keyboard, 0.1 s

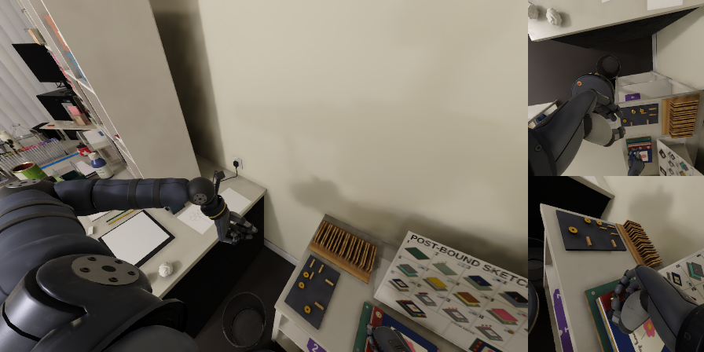R 341 761 82, 0 100 1, -8 -1 100, 3, tips 18 34 104, 19 60 108, 7 45 64, -10 42 58, -22 41 52. L -42 504 325, 87 49 -10, 48 -87 -6, 17, tips 15 -31 125, 24 -62 126, 6 -63 125, -10 -40 66, -21 -39 60. Base. Camera 809, 0 64 77, 100 0 0

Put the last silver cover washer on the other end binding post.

R> r1 x3 L> x1
